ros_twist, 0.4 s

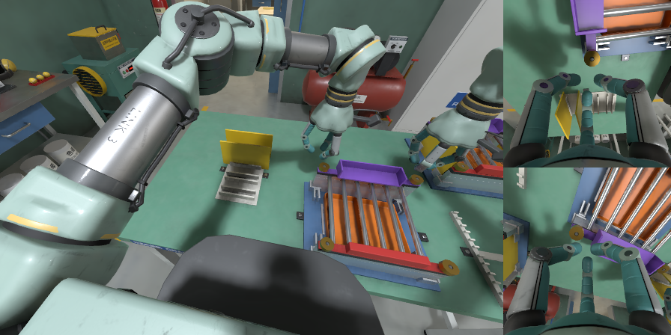R 503 -354 978, 0 0 -100, 9 100 0, 16, tips 0 -18 144, 13 7 143, -13 8 143. L 513 -101 972, 0 0 -100, -91 -41 0, 24, tips 0 20 145, 17 -10 145, -17 -10 145. Base. Camera 102 11 1331, 65 13 -75, 19 -98 0

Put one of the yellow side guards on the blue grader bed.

right_twist: {linear: {x: 0.013, y: 0.147, z: 0.025}, angular: {x: -0.01, y: -0.01, z: 1.96}}
right_gripper: {position: 0.028}
right_thumb: {thumb_x: 0.000, thumb_y: 0.004, thumb_z: -0.001}
right_index: {index_x: -0.002, index_y: -0.001, index_z: -0.001}
right_middle: {middle_x: 0.003, middle_y: -0.002, middle_z: -0.001}
left_twist: {linear: {x: 0.079, y: 0.159, z: 0.020}, angular: {x: 0.01, y: 0.00, z: 1.90}}
left_gripper: {position: 0.028}
left_thumb: {thumb_x: 0.000, thumb_y: 0.014, thumb_z: 0.007}
left_index: {index_x: 0.018, index_y: -0.010, index_z: 0.010}
left_middle: {middle_x: -0.016, middle_y: -0.010, middle_z: 0.011}
cmd_vel: {linear: {x: 0.000, y: 0.000}, angular: {z: 0.000}}
